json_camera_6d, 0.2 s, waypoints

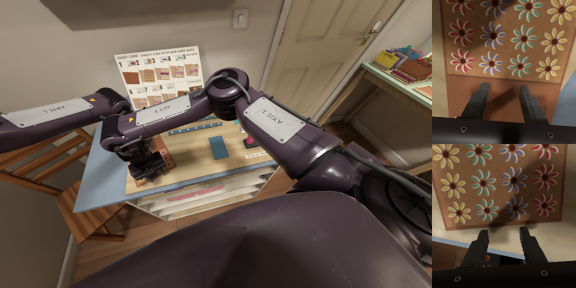R -244 131 595, 0 57 82, 84 -45 31, 44. L -325 32 665, 0 57 82, -83 45 -32, 44. Base. Head -23 55. Camera 599, 0 -57 -82
{"right": {"position": [-0.244, 0.131, 0.595], "rotation": [-0.550, -0.689, 0.471, 0.835, -0.453, 0.313], "gripper": 0.044}, "left": {"position": [-0.325, 0.032, 0.665], "rotation": [0.554, 0.684, -0.475, -0.833, 0.454, -0.318], "gripper": 0.044}, "base": [0.000, 0.000, 0.000], "head": [-0.395, 0.959]}

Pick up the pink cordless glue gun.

{"right": {"position": [-0.242, 0.131, 0.595], "rotation": [-0.541, -0.693, 0.477, 0.841, -0.447, 0.304], "gripper": 0.044}, "left": {"position": [-0.324, 0.031, 0.665], "rotation": [0.543, 0.688, -0.481, -0.840, 0.446, -0.310], "gripper": 0.044}, "base": [0.000, 0.000, 0.000], "head": [-0.395, 0.959]}
